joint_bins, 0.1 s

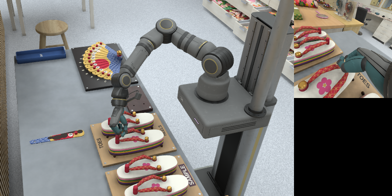R joints 60 75 71 106 -48 34 -1, 478 95 77, -33 36 -87, 85 52 -10, 0, tips 29 54 85, 17 35 54, 5 34 54. Torso joints 590. Base. Camera 733 1031 984, -27 -75 -60, -95 31 5

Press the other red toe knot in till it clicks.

128 128 128 128 128 128 128 0 128 128 128 128 128 128 128 128 128 128 128 128 128
